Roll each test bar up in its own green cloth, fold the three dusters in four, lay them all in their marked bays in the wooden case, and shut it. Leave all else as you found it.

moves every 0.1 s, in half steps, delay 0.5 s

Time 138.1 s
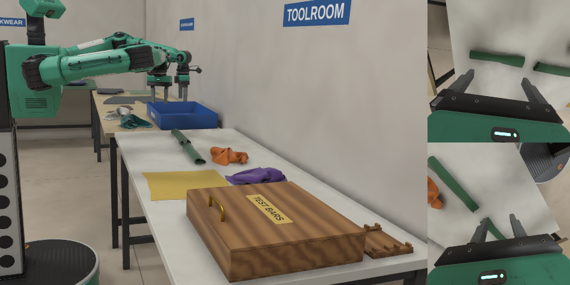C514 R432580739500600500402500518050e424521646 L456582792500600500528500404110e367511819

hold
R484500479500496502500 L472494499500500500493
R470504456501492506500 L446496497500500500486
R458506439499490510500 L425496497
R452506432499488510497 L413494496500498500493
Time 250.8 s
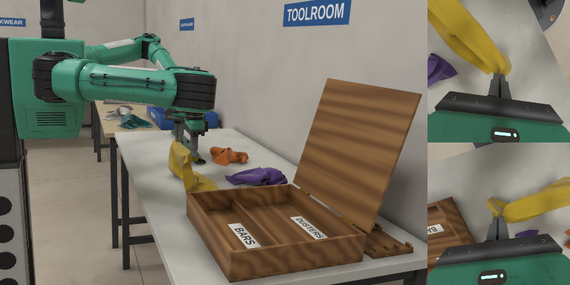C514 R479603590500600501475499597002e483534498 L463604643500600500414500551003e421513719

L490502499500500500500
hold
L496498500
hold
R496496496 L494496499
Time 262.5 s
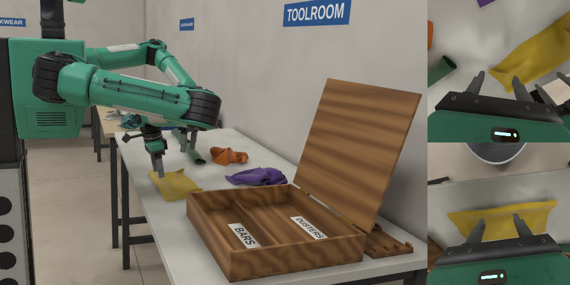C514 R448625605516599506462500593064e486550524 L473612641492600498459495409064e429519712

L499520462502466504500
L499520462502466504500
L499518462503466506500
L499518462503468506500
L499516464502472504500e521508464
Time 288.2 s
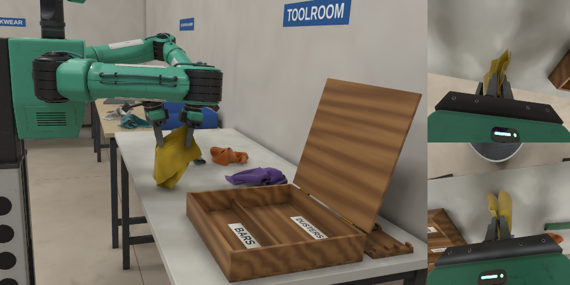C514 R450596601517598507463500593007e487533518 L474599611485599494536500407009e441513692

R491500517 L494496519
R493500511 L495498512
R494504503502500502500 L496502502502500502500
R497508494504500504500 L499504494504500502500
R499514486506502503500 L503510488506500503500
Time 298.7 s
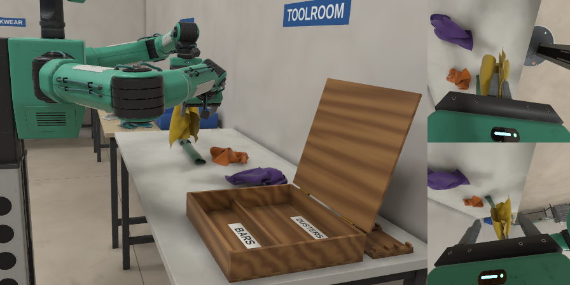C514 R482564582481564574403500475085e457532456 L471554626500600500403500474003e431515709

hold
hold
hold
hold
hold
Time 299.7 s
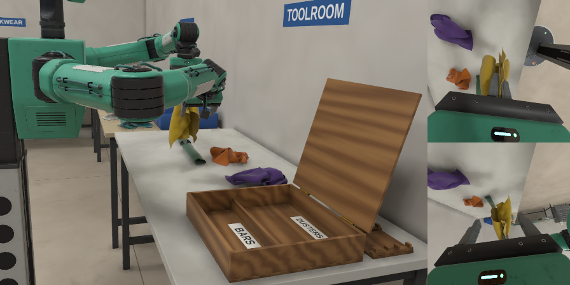C514 R482564582481564574403500475085e457532456 L471554626500600500403500474003e431515709

hold
hold
hold
R495498512506500501493
R492496523512500503486
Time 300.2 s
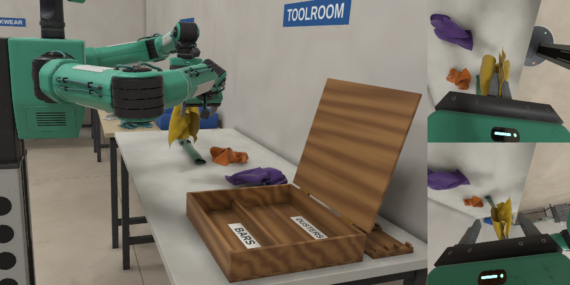C514 R482564582481564574403500475085e457532456 L471554626500600500403500474003e431515709

R491496529516500505500
R489498533520500504492
R487498537523500506500
R488496541523500506493
R488494541525500506500
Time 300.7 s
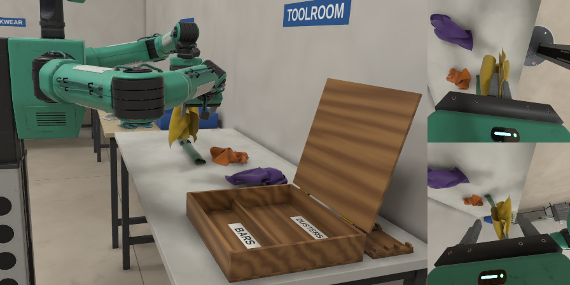C514 R482564584480562576403500475072e457532456 L471554626500600500403500474003e431515709

R486494541525500506493
R485496539525500506500e514532521
R487496539525500506492
R489496535521500506500
R491496531518500504493
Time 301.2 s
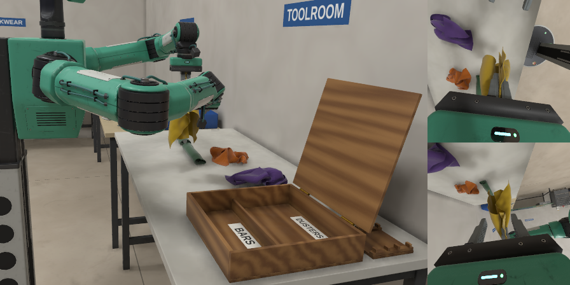C514 R479563593477545586403500475056e459538458 L471554626500600500403500474003e431515709

R490494525516500503500
R492496519512500503500
hold
R496498504
hold
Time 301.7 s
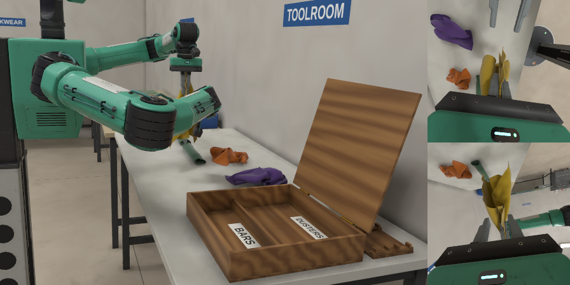C514 R477562603475525594403499474034e462547462 L471554626500600500403500474003e431516709

hold
R491500515
R487502529500500500497
R485504539
R484504546
R484504546
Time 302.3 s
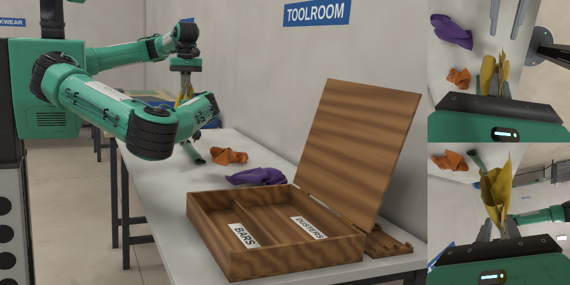C514 R476562606475517595403500475034e462553465 L471554626500600500403500474003e431515709

R484504544500500500497
R487504533
R490502523
hold
R496498502
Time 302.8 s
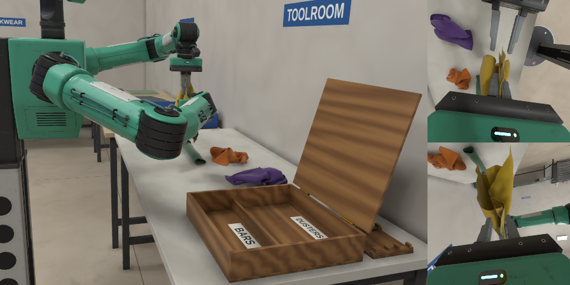C514 R473563615475517595403500474031e467554470 L471554626500600500403500474003e431516709

hold
R496498500500500498491
R498498500500500498493
R498498500500500500500
hold
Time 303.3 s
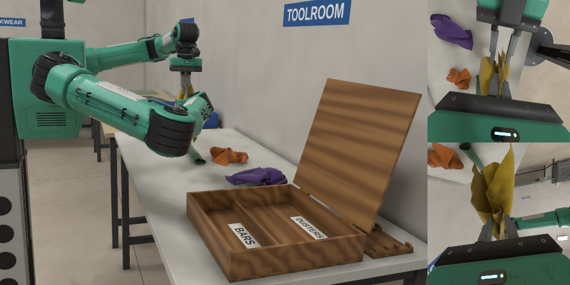C514 R471564621475517595403499474028e471555477 L471554626500600500403500474003e431515709

hold
R496500502500500500491
hold
hold
R498498500
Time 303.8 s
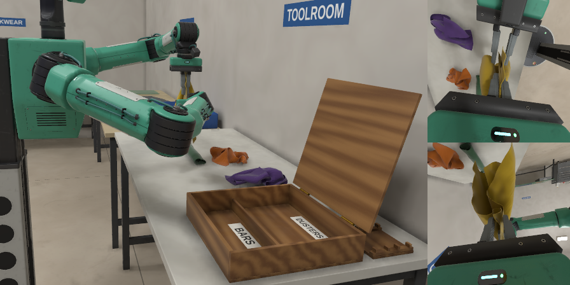C514 R471564621475517595403500474021e471554477 L471554626500600500403500474003e431515709

R498498500500500500496
hold
R496498500500500500503
hold
R498498500500500500495
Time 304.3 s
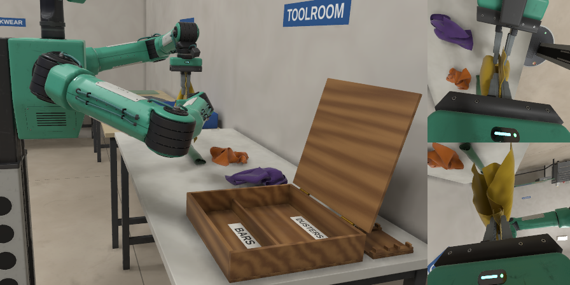C514 R471564621475517595403500474012e471555477 L471554626500600500403500474003e431515709

hold
hold
hold
hold
hold
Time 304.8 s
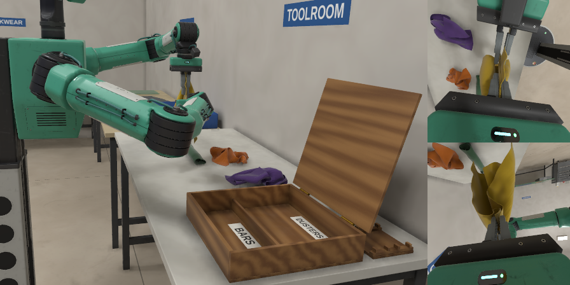C514 R471564621475517595403500474007e471555477 L471554626500600500403500474003e431515709

R496494502492500497500 L496496504492502497500
R496490502481500494500 L495492509484502495500
R494486505475500492500 L493490513475500494500
R494484505471500493500e522392518 L493492515471500493500
R496484504469500493500 L493492513469500491500
R498484502467500491500 L495492510469500491500
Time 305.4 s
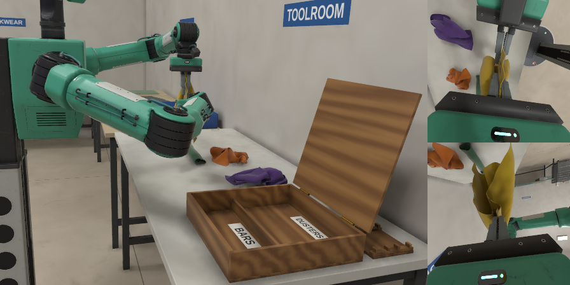C514 R471564621475518595403499474003e471555477 L471554626500600499403500474003e431515709

R498484500469500491500 L495494510471500493500
R498484500471500493500 L495496510471500493500
R496486500471500493500 L495496509471500493500
R496486502471500493500e502426540 L495494507471500493500
R496484502471500493500e498426542 L495494507471500493500
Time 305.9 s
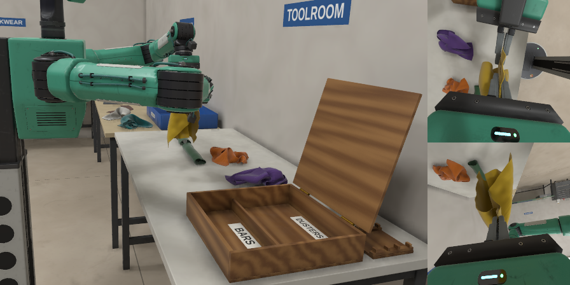C514 R471561622477542588403500474003e476531480 L470552629507597475403500475003e423522719

R498484500471500493500 L497494506471500493500
R498486500469500493500 L496496504469500493500
R496484500469500493500 L496496504467502493500
R496484500469500491500 L496496504467502491500
R496484500469500491500e491442555 L496496502467500491500
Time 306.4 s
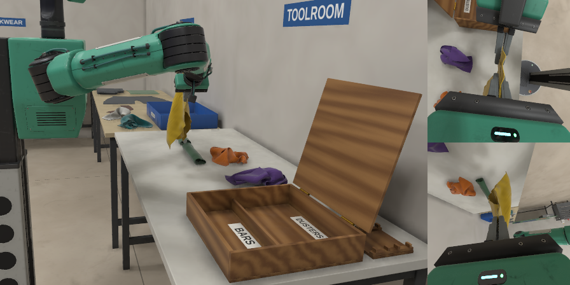C514 R471558622481565573403500474003e476508489 L469551631513586450403500475003e412533729

R496486500473500492500 L496496502473500494500
R496490500480500496500 L496498504482500496519
R498494498490500497500 L498496504
L498494502498500498537
L496492502
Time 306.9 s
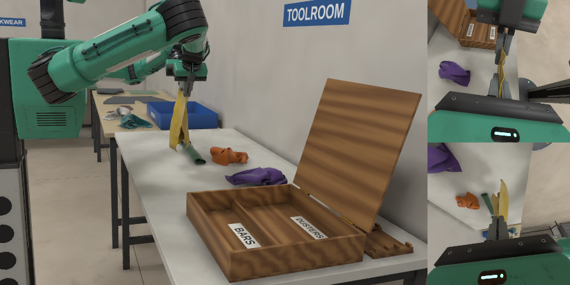C514 R471554622486584552403500474003e475492500 L469551633519566428403500475003e400544736

R500498496 L494494505500500500505
L493496515
L490498527500500500504
L487498539
L484498550500500500504
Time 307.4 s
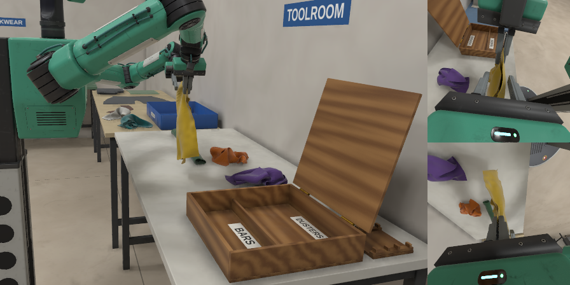C514 R471552623489591541403500474003e473484508 L468550635521557421403500475044e394550738

L483498554e457492516
L485498552502500500504
L488498543
L489498533
L493498517
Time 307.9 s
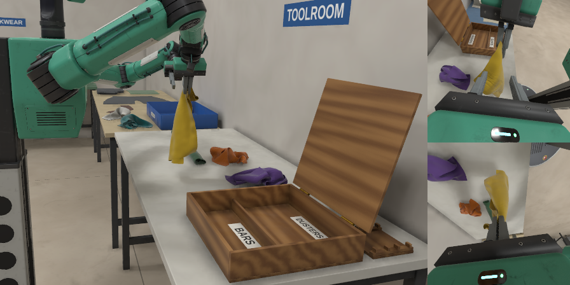C514 R471552622489591541403500474003e473484508 L466549642521557420403500475056e388549741

hold
hold
hold
hold
R498498496 L498498496
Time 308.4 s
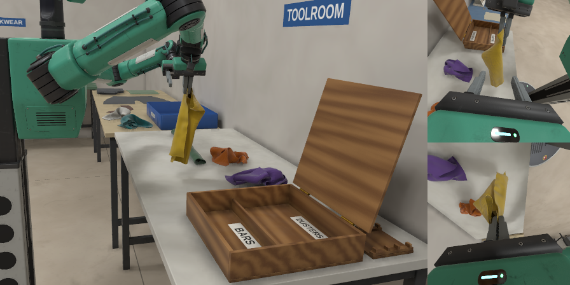C514 R471552623489591541403500474003e473484508 L463549654521557421403500475060e378548744

R497498494 L499498494
hold
L499498494
hold
hold
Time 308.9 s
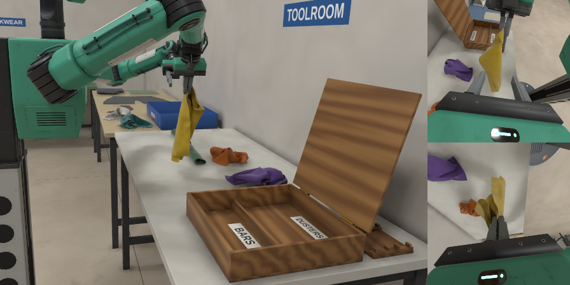C514 R471552623489591541403500474003e473484508 L463549654521557421403500475060e377548744

hold
L498498498
hold
hold
hold
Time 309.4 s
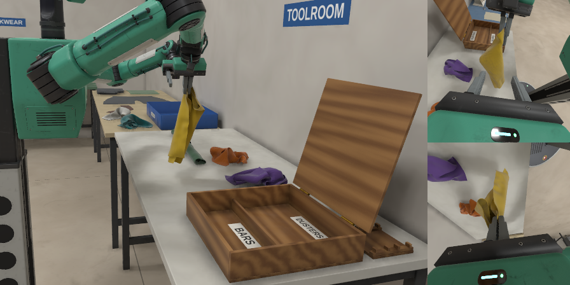C514 R471552622489591541403500474003e473484508 L464549654521557421403500475060e378548744

hold
hold
hold
hold
hold
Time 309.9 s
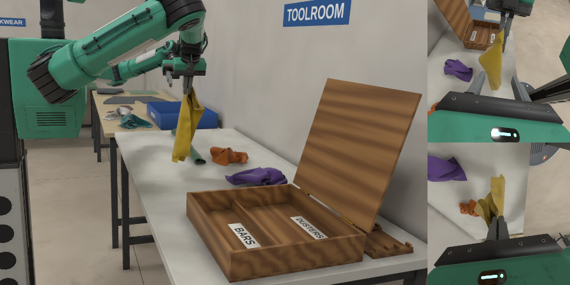C514 R471552622489591541403500474003e473484508 L463549654521557421403500475060e378548744

hold
hold
hold
hold
hold
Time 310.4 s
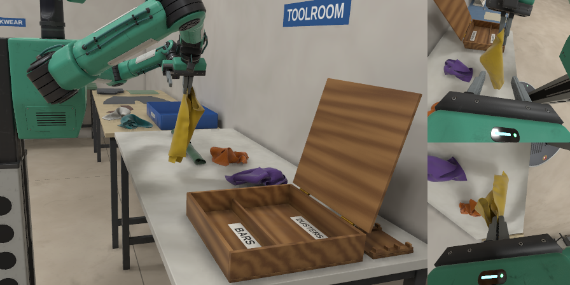C514 R471552622489591541403500474003e473484508 L463549654521557421403500475060e378548744

hold
hold
hold
hold
hold
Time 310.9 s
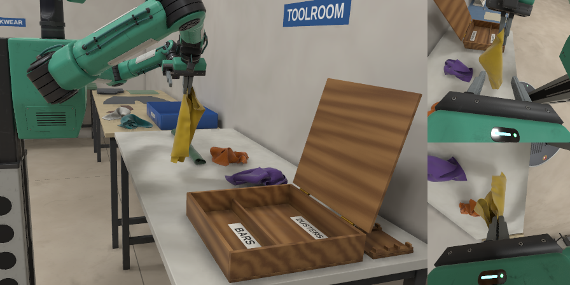C514 R471552622489591541403500474003e473484508 L463549654521557421403500475060e378548744

hold
hold
hold
hold
hold
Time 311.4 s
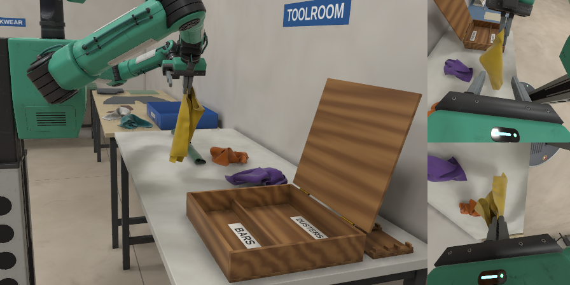C514 R471552622489591541403500474003e473484508 L463549654521557421403500475060e378548744

hold
hold
hold
hold
hold
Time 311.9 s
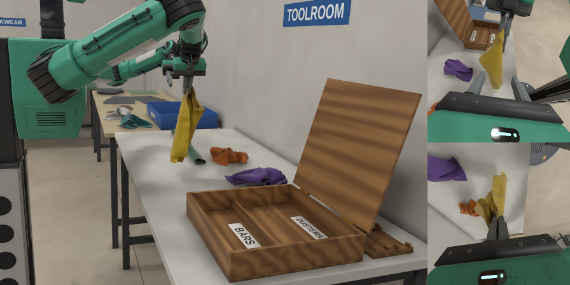C514 R471552622489591541403500474003e473484508 L463549654521557421403500475060e378548744

hold
hold
hold
hold
hold
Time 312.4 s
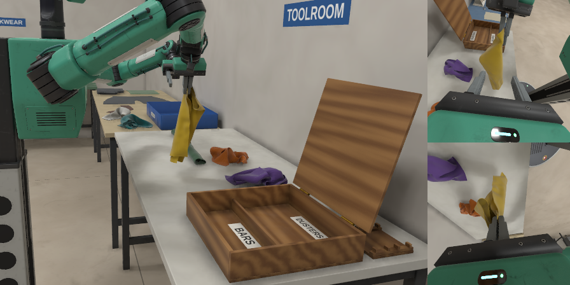C514 R471552622489591541403500474003e473484508 L463549654521557421403500475060e378548744

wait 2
R503498492494496497500
R507498487489492493500
R509498485487488489500
R509500483485488487500
R510500481483486485500e494480523
R512498479481484486500e492478527
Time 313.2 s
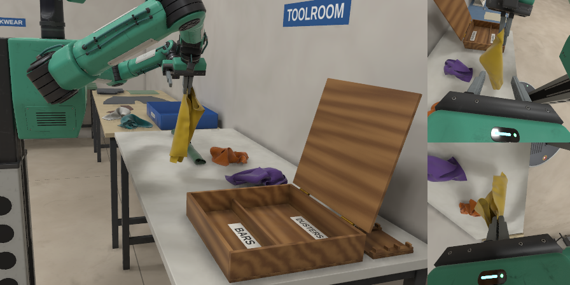C514 R471552622489591541403500474003e473484508 L463549654521557421403500475060e378548744

R516498476478482484500
R516498476476482482500
R518498476476482482500
R518496476476480482500
R518496474476480482500
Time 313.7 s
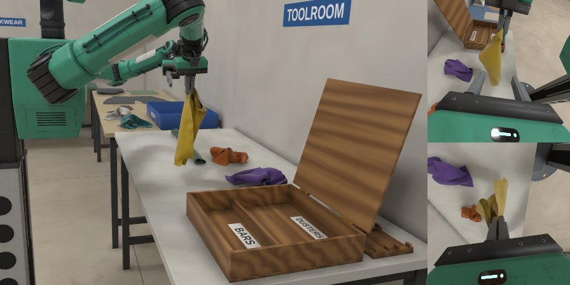C514 R474553619495596528407505464003e472481511 L463549654521557421403500475060e378548744

R518496474474480480500e487478531
R518496476474480480500e485476531
R518494476476480480500e487480529
R518496476476480482500e488484525
R518496476476480482500
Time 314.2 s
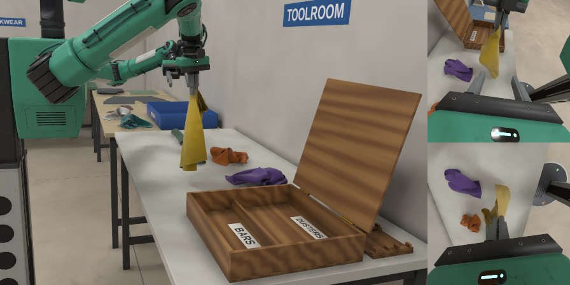C514 R479552613507599508416510447003e469476518 L463549654521557421403500475060e378548744

R518494478478482482500
R516494478478482484500
R516494480481484486500
R515494483483486485500
R513494485483486487500
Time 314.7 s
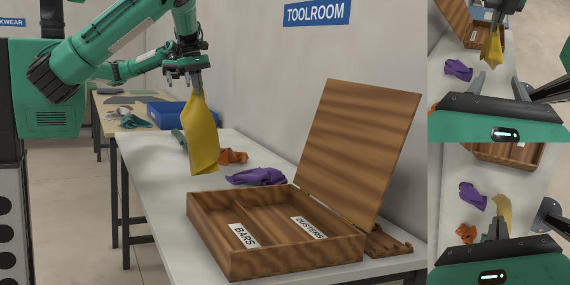C514 R484551607524596488429509430003e465470525 L463549654521557421403500475060e378548744

R511496485485488489500
R507496487489490491500e491490513
R505496490491492493500
hold
hold
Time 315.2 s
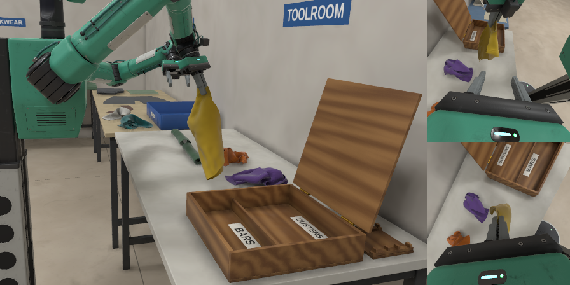C514 R489550603541588476442504419003e463466529 L463549654521557421403500475060e378548744

hold
hold
hold
hold
hold
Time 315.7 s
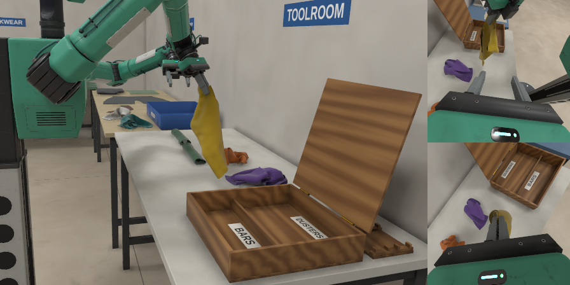C514 R491550600549582471449500414003e461464532 L463549654521557421403500475060e378548744

hold
hold
hold
hold
hold
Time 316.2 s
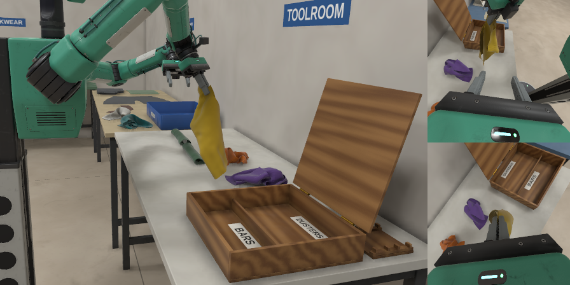C514 R491550600549582471449500414003e461464532 L463549654521557421403500475060e378548744

hold
hold
hold
hold
hold
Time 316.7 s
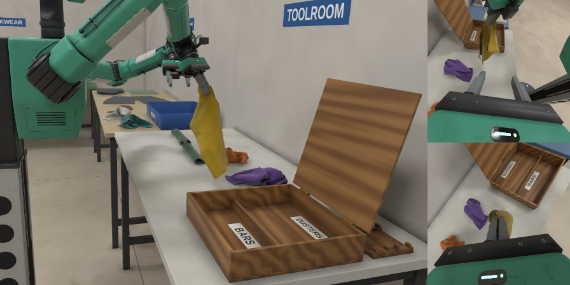C514 R491550600549582471449500414003e461464532 L463549654521557421403500475060e378548744

hold
hold
hold
hold
hold
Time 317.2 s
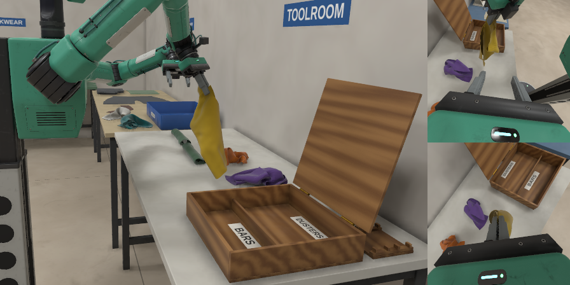C514 R491550600549582471449500414003e461464532 L463549654521557421403500475060e378548744

hold
hold
hold
hold
hold
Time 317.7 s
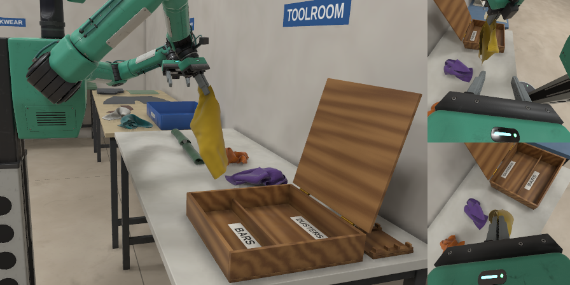C514 R491550600549582471449500414003e461464532 L463549654521557421403500475060e378548744

hold
hold
hold
hold
hold
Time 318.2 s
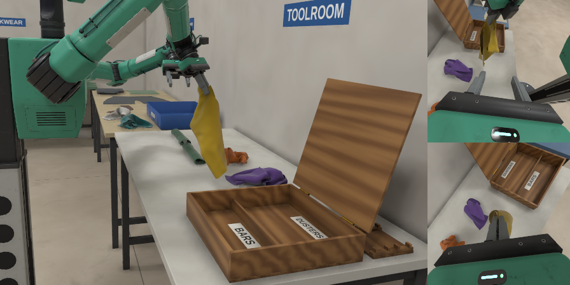C514 R491550600549582471449500414003e461464532 L463549654521557421403500475060e378548744

L504500496501498508500
L511502493499494516500
L517504492500492522500
L519504492502492524497
L523504492502492526500
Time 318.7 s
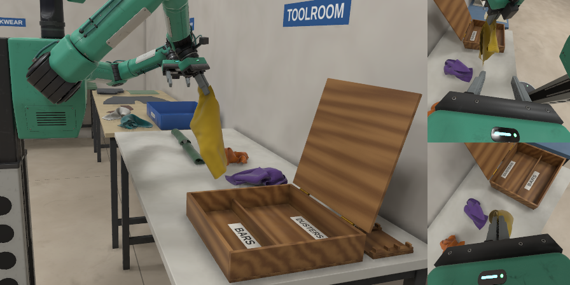C514 R491550600549582471449500414003e461464532 L463549654521557421403500475060e378548744

L525504492502492526500
L525504492502490528500
L527504492503490530500
L527504490501488532500
L529504489501488534497
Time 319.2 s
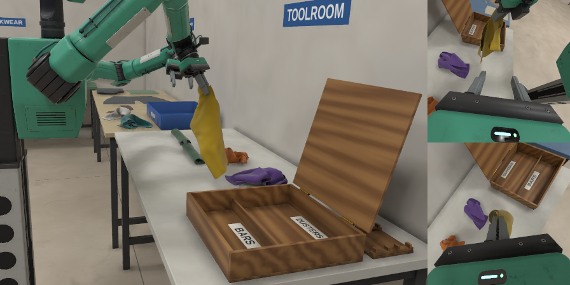C514 R492550600549582471449500414003e461464532 L467550653516560422406486470057e384547743

L529506489503488536500
L529504489503488536500
L529504487503488536500
L527504488501488534500
L525506486501488536500
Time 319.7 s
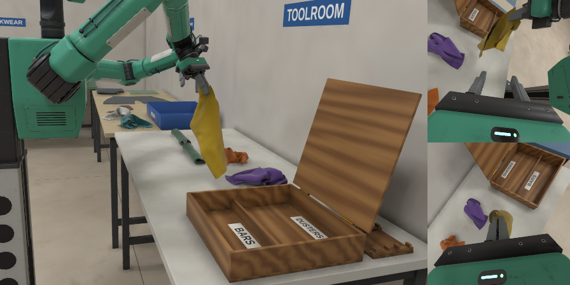C514 R491550600549582471449500414003e461464532 L475552651505564424416462462057e395546738

L525504486503488536497e542486472
L523502486503488536500
L521504484503488536500
L517504482503488534500
L513504483501488534500
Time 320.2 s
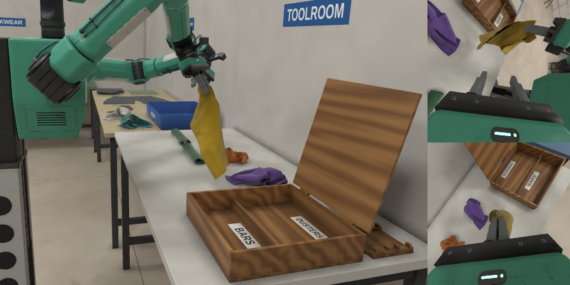C514 R492550600549582471449500414003e461464532 L483554649492565425438437453054e408543732

L509502483501488532500
L504502482503490532500
L502504480509490529500
L502506480515492529500
L500506480519492528500
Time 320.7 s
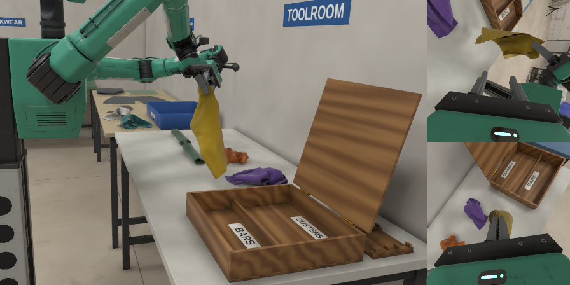C514 R492550600549582471449500414003e461464532 L489556646478562424468422446051e418541725

L500506478519492528500
L498506476519492528500
L500506476519492530497
L500506474521492530500
L500506474521492530500
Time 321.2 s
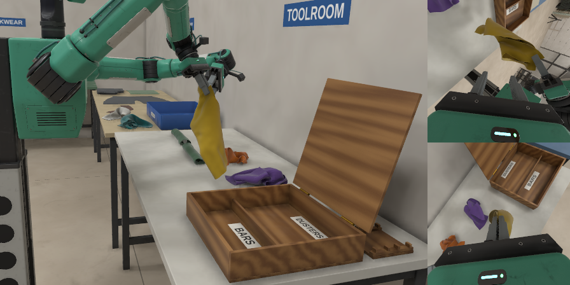C514 R491550600549582471449500414003e461464532 L491557641468558425497421439051e424539719

L500504474519490530500
L500506474519490530500
L498506474521492530500
R498498498 L498506474519492528500
L500504474519492528500
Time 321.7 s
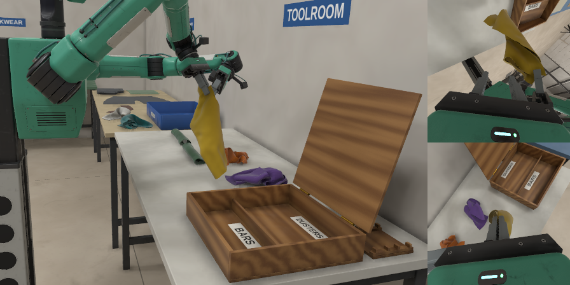C514 R492550600549582471449500414003e461464532 L492559635457560433523435427048e431535711

L500504476516492527500
L498504478516494525500
L498504478516494525500
L498502478514494523500
L498502480512494521500
